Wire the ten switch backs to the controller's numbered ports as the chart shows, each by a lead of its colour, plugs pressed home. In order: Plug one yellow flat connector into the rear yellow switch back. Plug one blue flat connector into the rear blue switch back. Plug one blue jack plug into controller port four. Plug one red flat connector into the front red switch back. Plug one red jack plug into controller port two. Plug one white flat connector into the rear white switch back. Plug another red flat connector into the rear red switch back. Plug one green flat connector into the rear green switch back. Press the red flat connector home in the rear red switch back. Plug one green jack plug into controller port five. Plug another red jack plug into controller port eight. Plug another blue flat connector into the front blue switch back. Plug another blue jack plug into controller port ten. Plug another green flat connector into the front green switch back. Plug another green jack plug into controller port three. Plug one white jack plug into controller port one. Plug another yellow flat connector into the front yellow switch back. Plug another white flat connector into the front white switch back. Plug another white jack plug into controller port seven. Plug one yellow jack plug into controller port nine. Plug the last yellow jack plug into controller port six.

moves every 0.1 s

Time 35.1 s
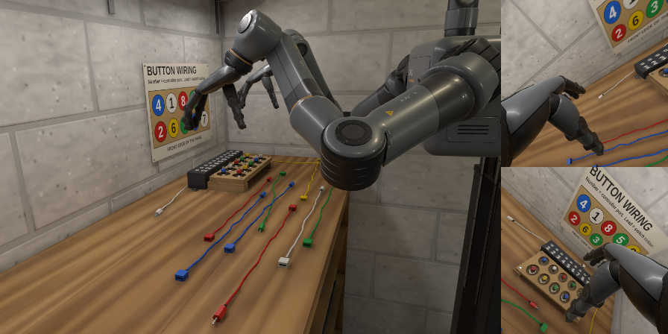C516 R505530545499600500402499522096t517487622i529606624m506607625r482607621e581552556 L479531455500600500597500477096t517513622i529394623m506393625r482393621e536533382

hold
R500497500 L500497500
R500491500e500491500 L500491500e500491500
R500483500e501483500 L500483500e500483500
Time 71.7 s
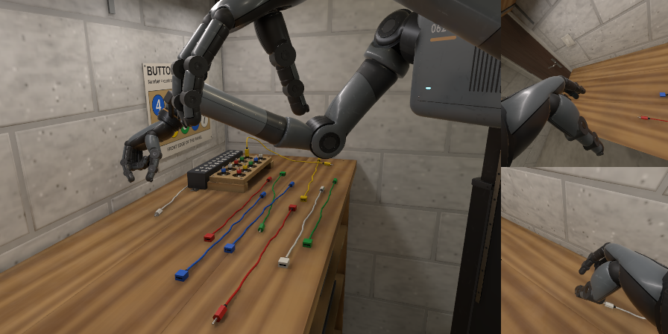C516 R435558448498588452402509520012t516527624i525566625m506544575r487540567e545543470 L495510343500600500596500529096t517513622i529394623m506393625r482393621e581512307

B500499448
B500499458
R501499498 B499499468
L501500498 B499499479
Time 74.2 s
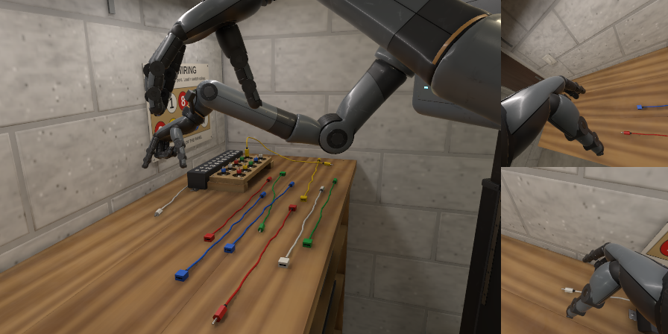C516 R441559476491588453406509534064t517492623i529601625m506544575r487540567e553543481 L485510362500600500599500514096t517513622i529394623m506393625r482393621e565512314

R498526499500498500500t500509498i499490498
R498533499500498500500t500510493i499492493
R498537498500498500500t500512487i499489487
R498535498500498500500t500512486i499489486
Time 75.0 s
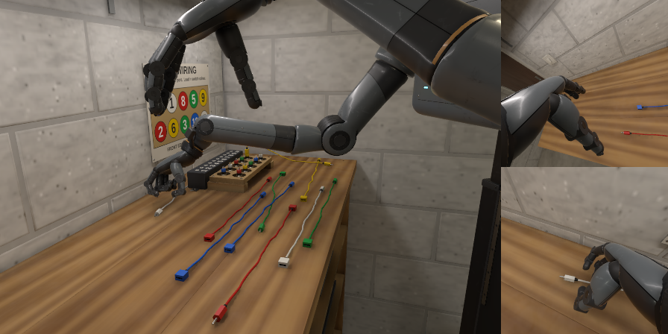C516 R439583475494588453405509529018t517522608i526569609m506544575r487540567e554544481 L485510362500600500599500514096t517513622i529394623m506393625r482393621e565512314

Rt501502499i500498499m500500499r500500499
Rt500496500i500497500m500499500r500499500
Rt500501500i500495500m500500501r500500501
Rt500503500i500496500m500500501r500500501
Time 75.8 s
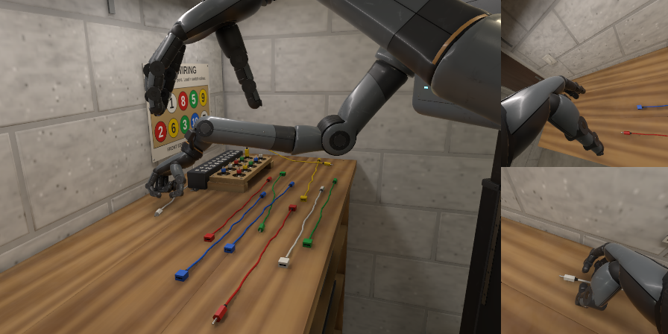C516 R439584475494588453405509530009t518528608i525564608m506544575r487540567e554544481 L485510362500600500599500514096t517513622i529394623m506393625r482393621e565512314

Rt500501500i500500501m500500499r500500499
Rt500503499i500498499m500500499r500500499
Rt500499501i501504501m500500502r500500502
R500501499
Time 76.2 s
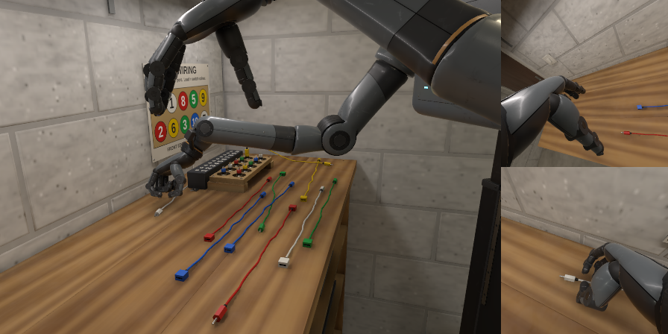C516 R439584475494588453405509530006t518530607i525562608m506544574r487540566e554544481 L485510362500600500599500514096t517513622i529394623m506393625r482393621e565512314

R498502497m500500501r500500501
R496505493
R494509488
R494511487501501501500e497498501
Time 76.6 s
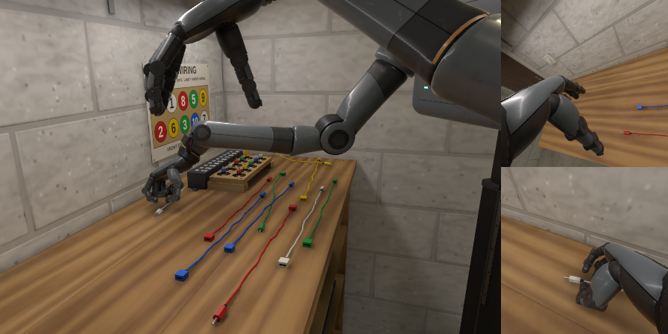C516 R437587471494588453405509529008t518529607i526564609m506544575r487540567e553543479 L485510362500600500599500514096t517513622i529394623m506393625r482393621e565512314

R495511490e498498504
R497511494
R498509497
R500508499
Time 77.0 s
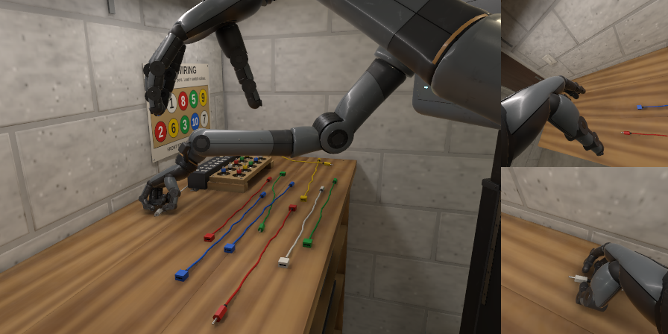C516 R436591469493588454405508530008t518529607i526564609m506544575r487540567e552542480 L485510362500600500599500514096t517513622i529394623m506393625r482393621e565512314

R500505500
R500503500
hold
hold
hold
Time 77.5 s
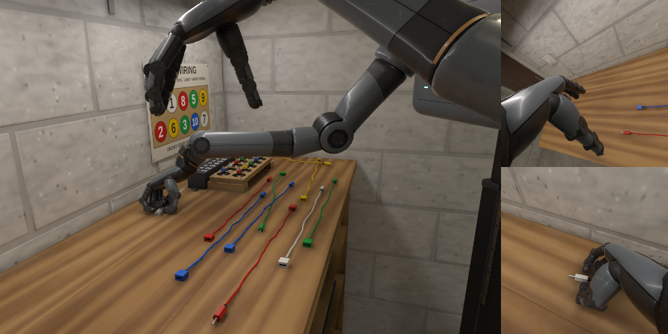C516 R436592469493588454405508530008t518529607i526564609m506544575r487540567e552542480 L485510362500600500599500514096t517513622i529394623m506393625r482393621e565512314

Rt499500500
Rt500505500i500495500
hold
Rt500504500i500495500
Ri499495500
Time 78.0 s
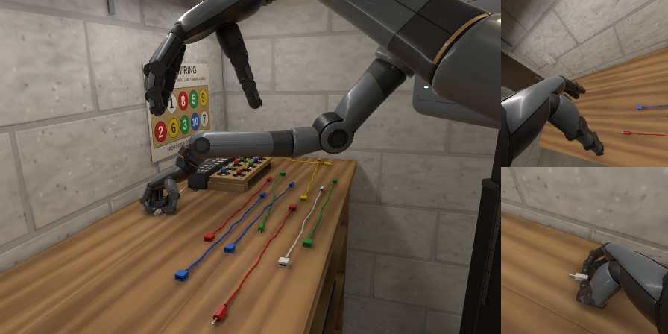C516 R436592469493588454405508530002t518533607i525559609m506544575r487540567e552542480 L485510362500600501599500514096t517513622i529394623m506393625r482393621e565512314

Rt500499499i500498499
Rt500502499i500496498m500500498r500500498
R500502500t500503499i500496498m500500497
R500503500r500500497
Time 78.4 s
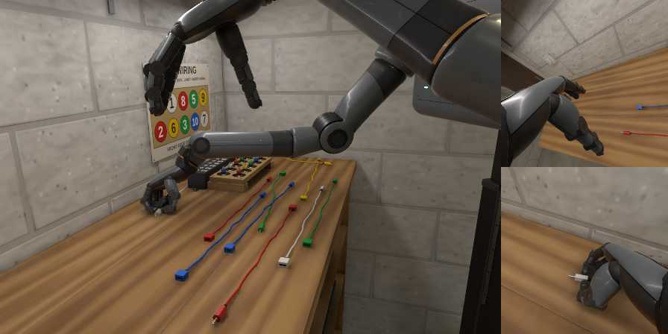C516 R436592469493588454405508530002t518532607i525557608m506544573r487540565e552542480 L485510362500600501599500514096t517513622i529394623m506393625r482393621e565512314

Rm500500498
hold
hold
Rr500501499
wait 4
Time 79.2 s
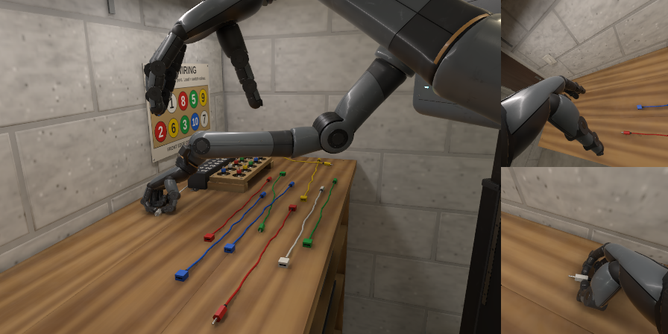C516 R436592468493588454405508530001t518533607i525557608m506544571r487541563e552542480 L485510362500600501599500514096t517513622i529394623m506393625r482393621e565512314

R500501499
R500499498
R499495493
R497491487
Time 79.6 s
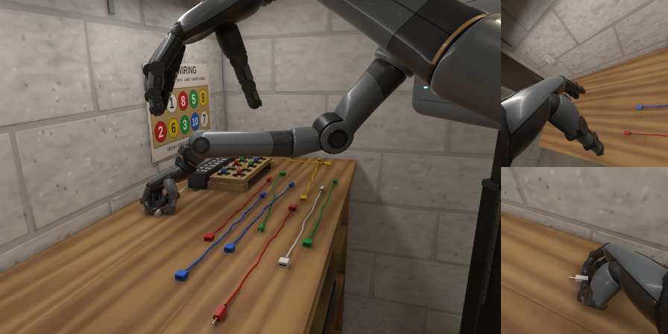C516 R435591467493588454405508530001t517533607i525556608m506544571r487541563e552542479 L485510363500600500599500514096t517513622i529394623m506393625r482393621e565512314

R495489478t501504499i500496499m500500499e497498498
R496491470t501505498i500495498m500500497r500500498e496497497
R495494463t501506498r500500497e494496494
R494497458t501507498i500494497m500500497e492494492
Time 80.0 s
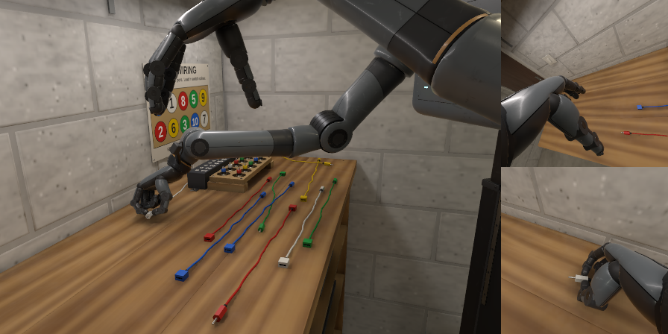C516 R433588453493588454405508530000t517533607i525556609m506544568r487541560e550541477 L485510362500600500599500514096t517513622i529394623m506393625r482393621e565512314

R494498455m500500497r500501497e490493492
R495499454m500500497e489491491
R497499455m500500497r500501498e489490489
R499499455500499500500t502508497i500492496m500501498e489489490
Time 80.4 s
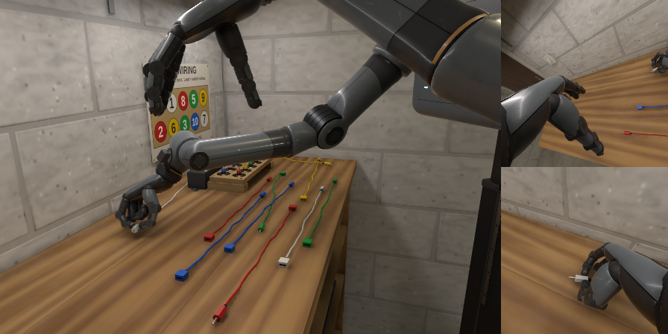C516 R431588432493588454405509530000t517534608i525556609m506544565r487542558e545537473 L485510362500600500599500514096t517513622i529394623m506393625r482393621e565512314

R501499455499498500500t501506497i499493496m500501498r500501499e489490492
R504499456499498500500t501507497e491491491
R507500456500497500500t502508496i500492495e493492488
R509500455500496500500t502506497i500494496r500500499
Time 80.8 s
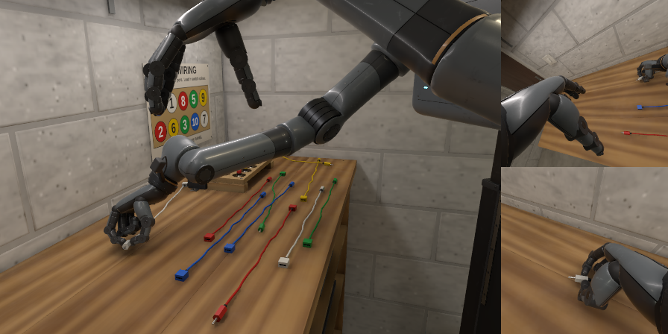C516 R434588413496588453404509526000t517534608i525556609m506545563r486543557e541533468 L485510362500600500599500514096t517513622i529394623m506393625r482393621e565512314

R510501456499496500500
R510501456499496500500
R508503462500497500500
R506504468500497500500
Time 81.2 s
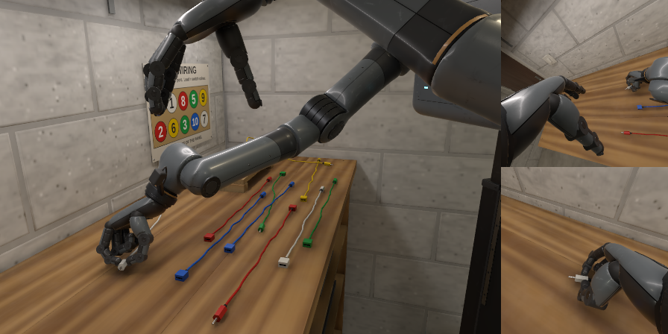C516 R437589397498588452403509521000t517534608i525556609m506545563r486543556e541530458 L485510362500600500599500514096t517513622i529394623m506393625r482393621e565512314

R505507479
R504508488500499500500
R502506495
R500504498
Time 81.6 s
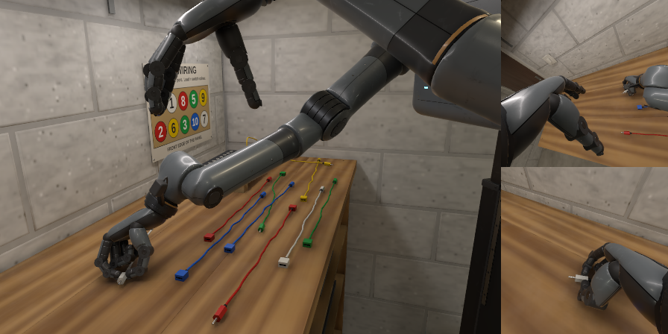C516 R438592391499588452402509519000t517534608i525556609m506545563r486543556e540527452 L485510362500600500599500514096t517513622i529394623m506393625r482393621e565512314

R500502500
hold
hold
Rt501505498i499495497
Rt500502499i500498499
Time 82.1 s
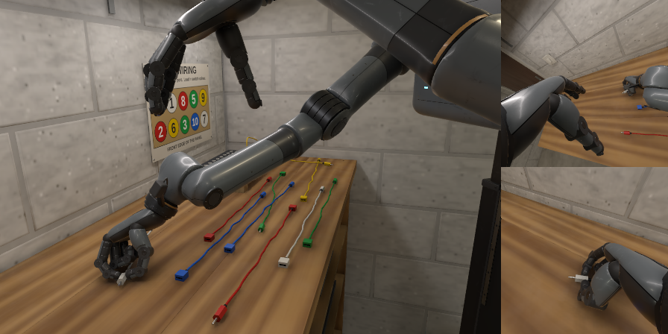C516 R438592391499588452402509519000t517534607i525556609m506545563r486543556e540527451 L485510362500600501599500514096t517513622i529394623m506393625r482393621e565512314

Rt500499500i500501500
Rt500498500
Rt500498500i500502500
Rt500497500i500503500
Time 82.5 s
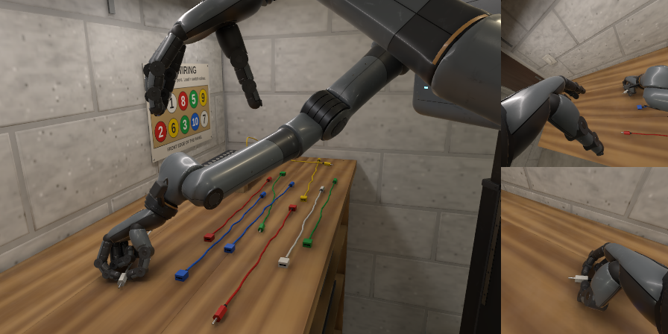C516 R438592391499588452402509519003t517532607i525557609m506545563r486543556e540527451 L485510362500600501599500514096t517513622i529394623m506393625r482393621e565512314

Rt500494500i501508500m500500502r500499502
Rt500494501i501508500m500499506r500499505
Rt501497500m500498507r500499505
Rm500499507r500499505
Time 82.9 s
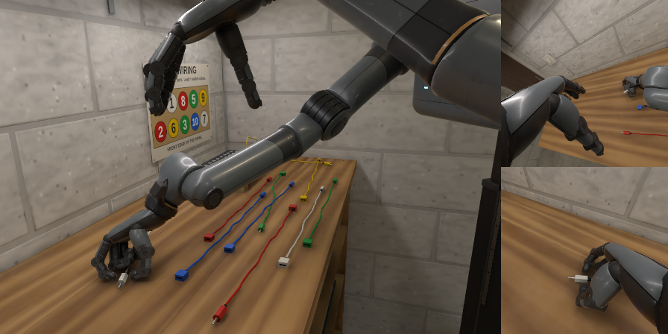C516 R438592391499588452402509519012t517526608i526566609m506544569r487542560e540527451 L485510362500600501599500514096t517513622i529394623m506393625r482393621e565512314

Rm500500505r500499505
Rm500501504r500499505
hold
R500498500
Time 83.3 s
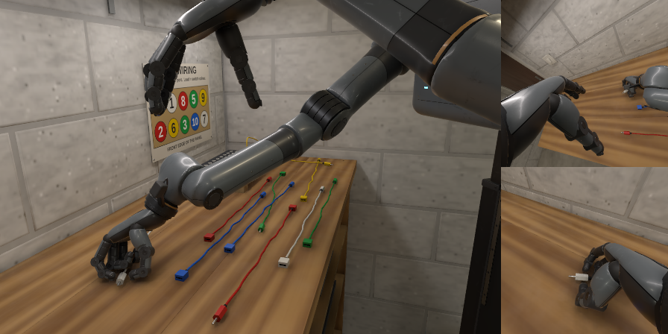C516 R438592391499588452402509519012t518527607i526566609m506544574r487540566e540527451 L485510362500600501599500514096t517513622i529394623m506393625r482393621e565512314

R500495500
R501491501
R502487502
R504483503
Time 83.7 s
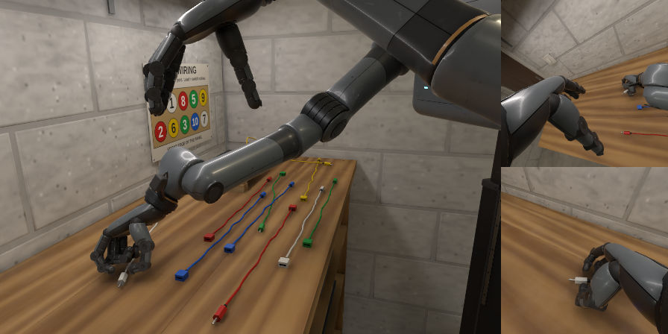C516 R439588391499588452402509519012t518527607i526566609m506544574r487541566e541529454 L485510362500600501599500514096t517513622i529394623m506393625r482393621e565512314

R506480504
R508480505e501507521
R508482504e498504522
R506487503e498501517
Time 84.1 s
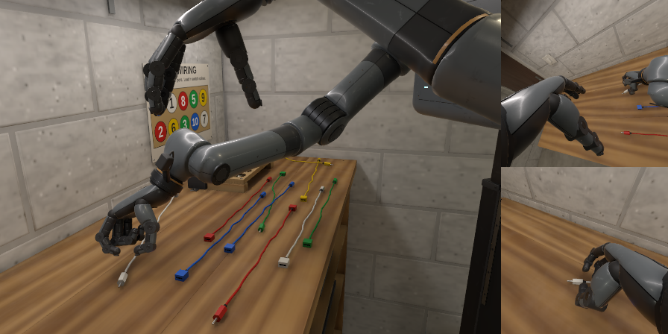C516 R442580392499588452402509519012t518527607i526566609m506544574r487541566e542532462 L485510362500600501599500514096t517513622i529394623m506393625r482393621e565512314

R504493502e498500511
R502497501
R501499500
hold
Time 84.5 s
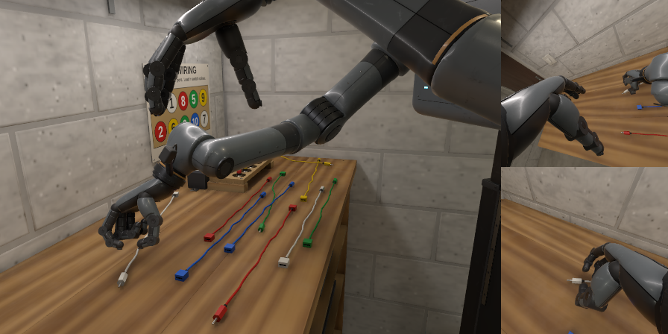C516 R443578393499588452402509519012t518527607i526566609m506544574r487541566e541532465 L485510362500600501599500514096t517513622i529394623m506393625r482393621e565512314

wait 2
Rt499497504i500504506
Rt499487512i501516514
Rt499473515i502530515
Rt500468510i502529508
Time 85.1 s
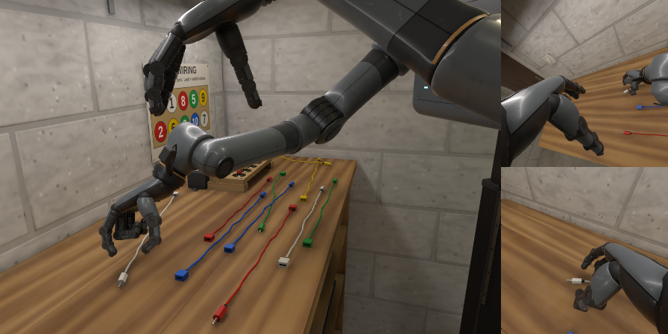C516 R443578393499588452402510519035t516513620i527585624m506544574r487541566e541532465 L485510362500600500599500514096t517513622i529394623m506393625r482393621e565512314

Rt501475502i502521500
hold
Rt500494499
hold
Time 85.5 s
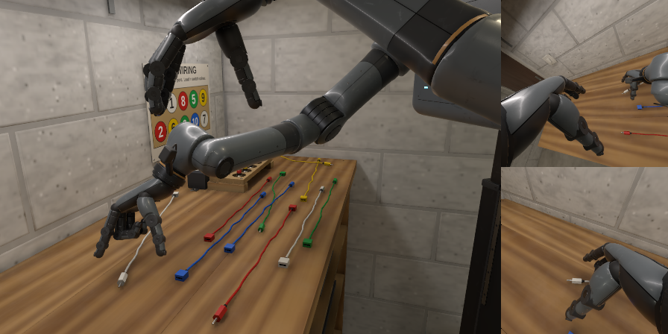C516 R443578393499588452402509519070t517488622i529604624m506544574r487541566e541532465 L485510362500600500599500514096t517513622i529394623m506393625r482393621e565512314

hold
R504497501499501500500t500512502i499495501
R511494503498502500500t500513502i499489501e505507514
R521493507494506500500t500514501i499490500e514516522
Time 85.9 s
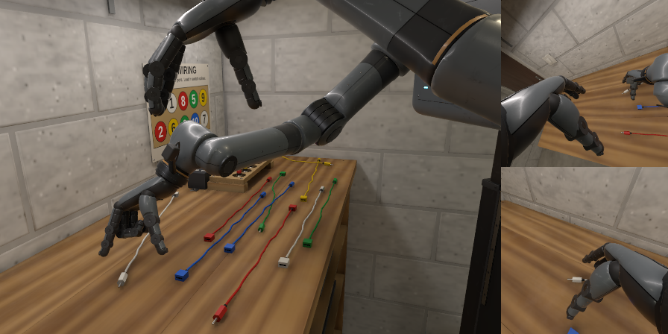C516 R445577393498587451403510521060t517494623i528598626m506544574r487541566e542534468 L485510362500600501599500514096t517513622i529394623m506393625r482393621e565512314

R531494509490509500500i499492499e525525524
R538499512488511500500i499492499
R541505513488512500500i499489500
R537510511490510500500t500502498i499488500
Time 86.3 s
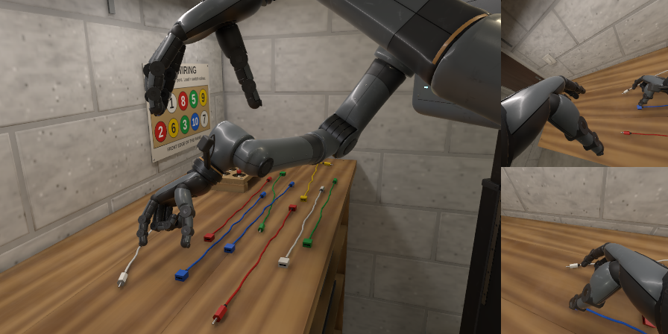C516 R460576398490578438407514533044t517504624i527585625m506544574r487541566e557546478 L485510362500600501599500514096t517513622i529394623m506393625r482393621e565512314

R530512507493506500500t500508500i499488500
R520511504497503500500t500512500i499488500
R511508502499501500500t500511500i499489500
R505505501t500509500i500494500
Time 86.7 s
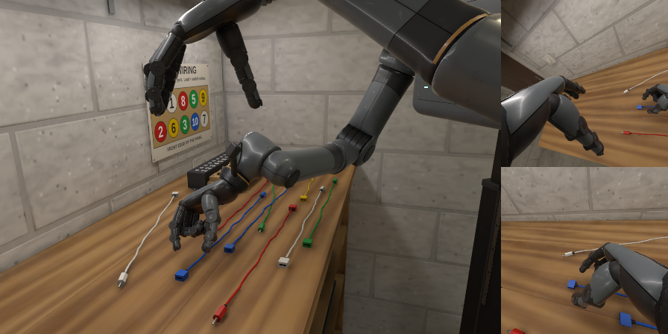C516 R470580399486574434409516538029t517513624i526571625m506544574r487541566e567551480 L485510362500600501599500514096t517513622i529394623m506393625r482393621e565512314

Rt500508500i500497500
Rt500509500i500499500
Rt500501500i500495499
Rt500508498i499489497m500500498r500500498
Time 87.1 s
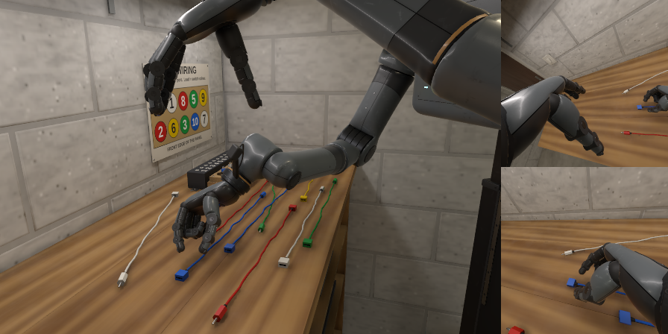C516 R470580400486574434409516538015t517523624i525566625m506544574r487541566e568552481 L485510362500600501599500514096t517513622i529394623m506393625r482393621e565512314

Rt500503500i500501500m500500501r500500501
R499502498500501500500t500507499i500497499m500499500r500500499
R498504494500503500500t500500501i501506502m500500501r500500501e497500495
R496507489500505500500i500504501e493498492
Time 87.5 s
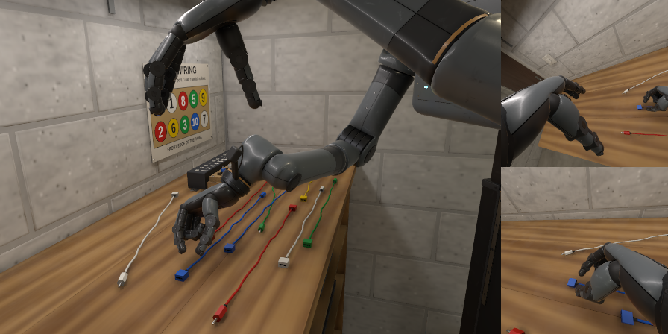C516 R470581398485574434410516540008t517528623i525562624m506544574r487541566e567552479 L485510362500600500599500514096t517513622i529394623m506393625r482393621e565512314

R495510487500507500500e490496491
R495511488500507500500e489495493
R496511491500505501500e489495496
R497510495500503501500e493497497
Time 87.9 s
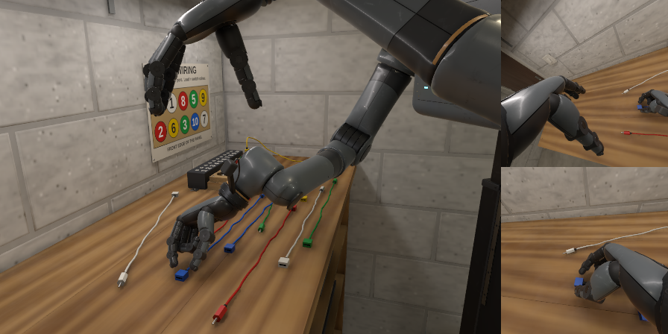C516 R468586393479574436413516547012t517526624i525566625m506544575r487540567e563550477 L485510362500600500599500514096t517513622i529394623m506393625r482393621e565512314

R499509498e498499498
R501507499
R501504500
hold
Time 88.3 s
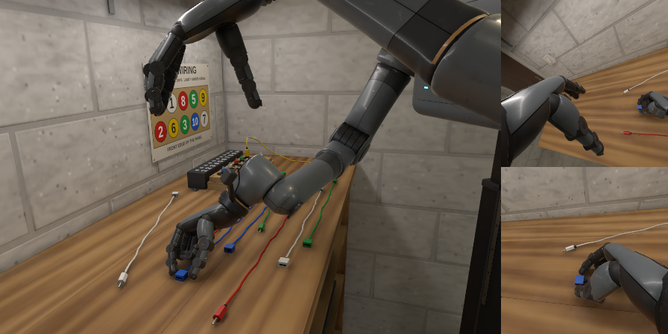C516 R467589393478574436414516548012t517526624i525566625m506544575r487540567e562550476 L485510362500600500599500514096t517513622i529394623m506393625r482393621e565512314

hold
Rt500504500i500497500
Rt500506500i500495500
Rt500506500i500494500
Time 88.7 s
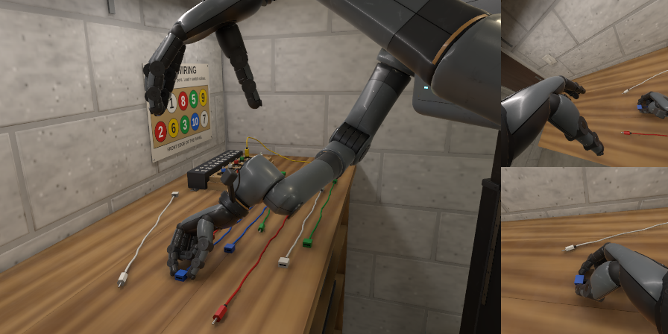C516 R467589393478574436414516548008t517529624i525564625m506544575r487540567e562550476 L485510362500600500599500514096t517513622i529394623m506393625r482393621e565512314

Rt500505500i500494500
Rt500502499i500498499
Rt500510497i499491497m500500499r500500499
Rt502517494i499484493m500500497r500500497
